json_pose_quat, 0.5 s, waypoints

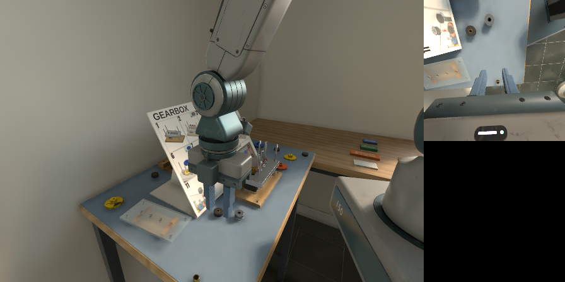R 415 8 962, 0 0 -100, -94 35 0, 30. Base. Camera 345 320 1231, 24 -90 -37, -97 -25 -1
{"arm": {"position": [0.415, 0.008, 0.962], "rotation": [0.001, 0.572, -0.820, -0.001], "gripper": 0.030}, "base": [0.000, 0.000, 0.000]}

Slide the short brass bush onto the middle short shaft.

{"arm": {"position": [0.436, 0.086, 0.899]}}
